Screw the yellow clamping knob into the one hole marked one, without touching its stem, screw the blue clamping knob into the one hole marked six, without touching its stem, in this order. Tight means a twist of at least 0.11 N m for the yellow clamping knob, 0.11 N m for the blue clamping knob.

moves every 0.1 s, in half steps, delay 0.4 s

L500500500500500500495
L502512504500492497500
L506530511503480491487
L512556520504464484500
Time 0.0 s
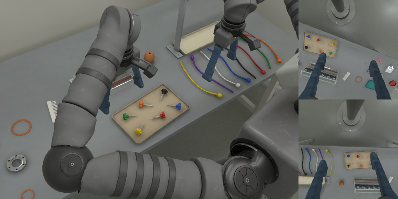C551 R564688444500600500432500427124e622638502 L486683404500600500432500426124e466643327

L515578528505450477490
L516596535505440472500
L518606539505432469491
L521612542506428467500
L522614543506424467490
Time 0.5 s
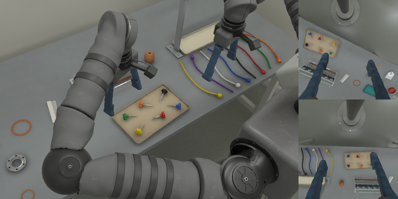C551 R564688444500600500432500427124e622638502 L488690407507600502445506416101e465649328

L521616545508424466500
L519616543509424467491
L519616543509424467500
L520616546509424467490
L520616546508422466500
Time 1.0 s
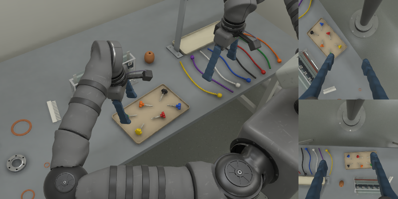C551 R564688444500600500432500427124e622638502 L492713416525596514495516401082e462670326

L518616545509422467491
L518614545509424467500
L515614545509424467493
L514606544508430469500
L514596538506436473497
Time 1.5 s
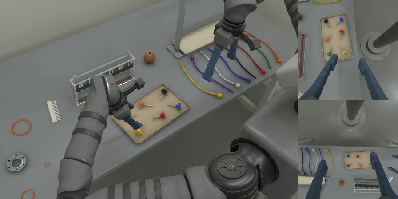C551 R564688444500600500432500427124e622638502 L496739426533587537555514418054e465689320

L512578531507448479500
L509560522507460484500
L505538515504472490500
L502520510
hold
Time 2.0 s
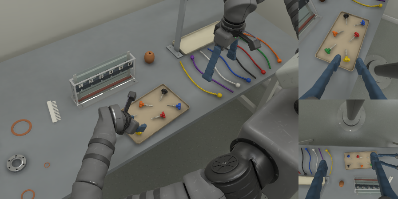C551 R564688444500600500432500427124e622638502 L499759434529578555587502451044e470704315

hold
hold
L501502501500500500494
L502518507
L503538514
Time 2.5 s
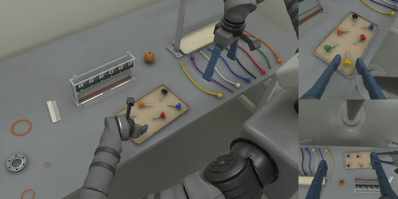C551 R564688444500600500432500427124e622638502 L499763435526577558591500459044e472708314

L503548517
L505550515501500501500
L505544513
L504538510
L502524507
hold
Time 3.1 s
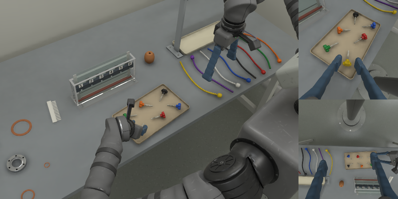C551 R564688444500600500432500427124e622638502 L500768437526577558591500459038e474711317

hold
L500502500500500500462
hold
hold
hold
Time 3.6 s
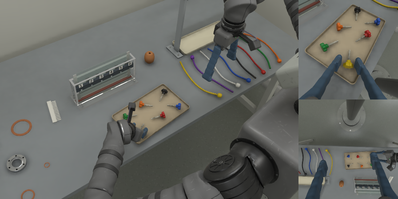C551 R564688444500600500432500427124e622638502 L500774439526577559591500459038e475714318

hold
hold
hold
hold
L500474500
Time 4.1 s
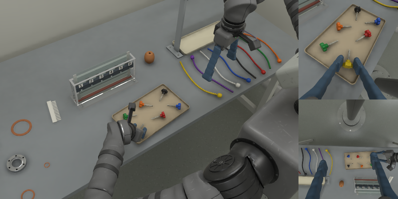C551 R564688444500600500432500427124e622638502 L500774439526577559591500459028e475714318

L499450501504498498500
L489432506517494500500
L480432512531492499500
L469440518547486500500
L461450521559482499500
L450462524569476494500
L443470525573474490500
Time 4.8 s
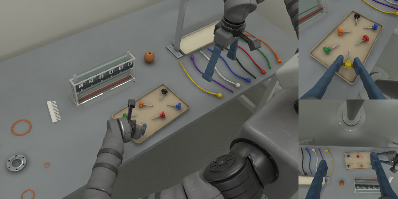C551 R564688444500600500432500427124e622638502 L499765440524572565592503462029e474712315

L440480526563472489500e535534467
L440486523549474489500e543552483
L444490521538476486500e568586493
L447492518532476486500e593612498
L434492520528470480500e585598509
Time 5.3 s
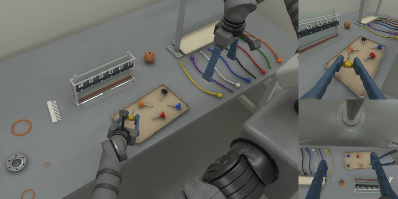C551 R564688444500600500432500427124e622638502 L490757445515536592597512479028e481717303

L409490529522456468500e535548525
L406486538512454464500
L419488533499458469500
L438496521487466476500
L446502510481472482500
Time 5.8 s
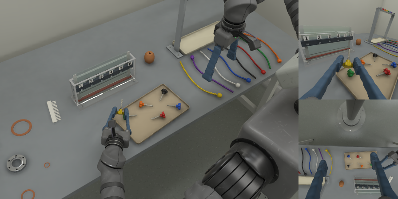C551 R564688444500600500432500427124e622638502 L477755449500513599600502500028e494733304

L451506505477476484500
L454504508471476484500
L451502511464472482500
L449502513456468483500
L447506515449466484500
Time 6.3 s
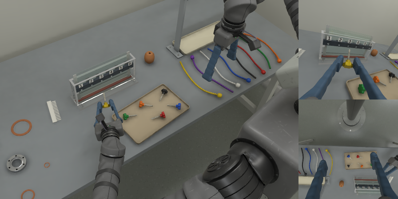C551 R564688444500600500432500427124e622638502 L464753455478520596596485525028e478716312

L448506520444466486500
L453508527452472490500
L460506531466482492500
L472504526479490496500
hold
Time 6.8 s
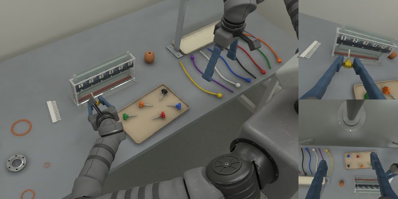C551 R564688444500600500432500427124e622638502 L452754458461551577585487551028e467698327

hold
hold
hold
hold
L499502501501498499500
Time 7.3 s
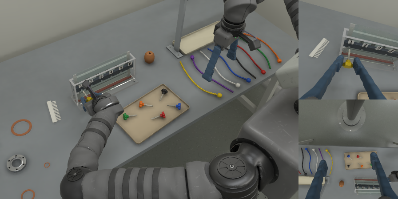C551 R564688444500600500432500427124e622638502 L447754462458561567581492558028e465691338

L494502503501496499500
L493502507
L490500510
L490500513
L490498513
L493500510
L496500507
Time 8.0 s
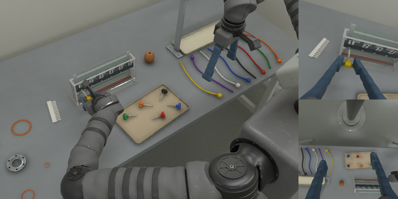C551 R564688444500600500432500427124e622638502 L446755463458561567580491559028e465692339

L497500506
hold
L499500504495500509500
L499500504486500520500
L499500504480500530500
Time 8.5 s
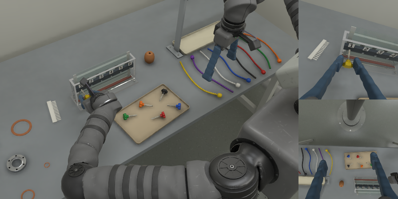C551 R564688444500600500432500427124e622638502 L445755464457561567580491559028e465692341

L499500504475500535500
L499500504475500537500
L499500504475500537500
L499500504474500539500
L499500504474500539500
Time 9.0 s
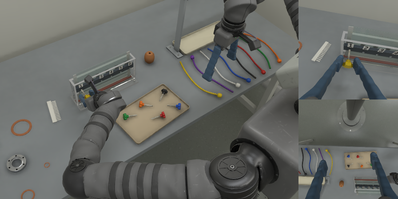C551 R564688444500600500432500427124e622638502 L445755464449561561580508559028e465691346

L499500504480500530500
hold
hold
hold
L499500501
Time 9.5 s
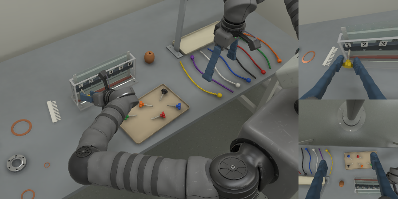C551 R564688444500600500432500427124e622638502 L445755465434556550574539555028e467692355

hold
hold
L501500499
L504500496
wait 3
L500500500
hold
hold
